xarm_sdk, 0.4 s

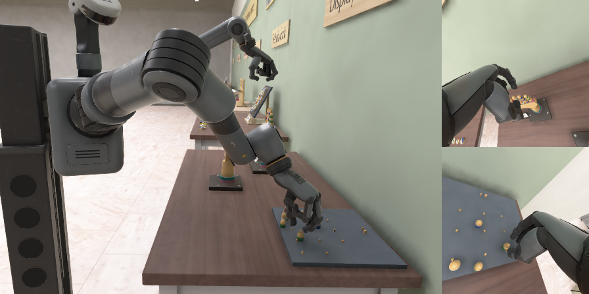R 537 -347 801, 0 1 -100, 59 -80 -1, 21, tips 17 28 124, 25 65 125, 6 65 125, -13 41 67. L 658 196 1123, 0 0 -100, -100 -3 0, 14, tips 17 -25 107, 26 -68 110, 6 -44 75, -13 -40 67. Base. Camera 130 -974 1156, 29 93 -23, 96 -29 3
right.set_servo_cartesian([537.4, -347.0, 801.3, -179.5, -0.4, 36.4])
right.set_gripper_position(182)
right.move_thumb(17.2, 28.1, 123.6)
right.move_index(25.1, 65.1, 124.9)
right.move_middle(5.6, 65.2, 124.7)
right.move_ring(-13.1, 40.6, 66.6)
left.set_servo_cartesian([657.8, 195.5, 1123.2, -180.0, 0.0, -88.2])
left.set_gripper_position(126)
left.move_thumb(17.1, -25.0, 107.3)
left.move_index(25.9, -67.8, 109.5)
left.move_middle(5.6, -43.7, 74.7)
left.move_ring(-13.1, -40.4, 66.6)
base.move(0.0, 0.0, 0.0)

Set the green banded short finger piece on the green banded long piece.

right.set_servo_cartesian([541.2, -343.0, 784.6, -179.5, -0.4, 35.9])
right.set_gripper_position(126)
right.move_thumb(17.2, 32.1, 123.6)
right.move_index(24.7, 60.1, 124.9)
right.move_middle(5.6, 61.2, 124.7)
right.move_ring(-13.2, 40.7, 66.1)
left.set_servo_cartesian([658.0, 195.8, 1123.0, -180.0, 0.0, -88.2])
left.set_gripper_position(125)
left.move_thumb(17.2, -25.0, 107.3)
left.move_index(25.6, -67.3, 109.5)
left.move_middle(5.6, -43.6, 74.6)
left.move_ring(-13.3, -40.7, 66.2)
